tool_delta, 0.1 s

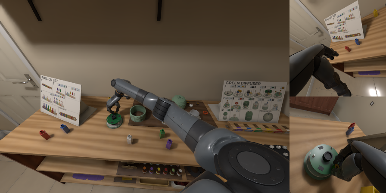R -223 544 509, 1 100 -1, -91 0 -42, 9, tips 17 32 123, 24 58 124, 6 58 124, -14 43 56. L -548 320 72, -1 100 -1, 43 0 -90, 96, tips 17 13 122, 29 -106 123, 6 -107 125, -18 -107 121. Base. Head -25 38. Camera 612, 0 62 79, 100 0 0

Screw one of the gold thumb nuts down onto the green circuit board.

R501502500500500500491t501508498i500496498m500495498r500499500 L500500500 B500500500 E501500
